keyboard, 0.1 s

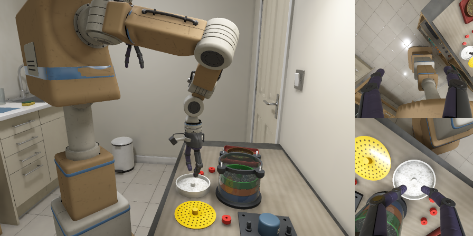R 49 382 717, -1 100 0, -36 0 93, 30, tips 0 -24 146, 0 23 147. L -215 23 1125, 0 100 0, 65 0 -76, 126, tips 0 75 146, 0 -74 147. Base. Camera 467, 0 25 97, 100 2 0

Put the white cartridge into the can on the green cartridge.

R> a1 f4
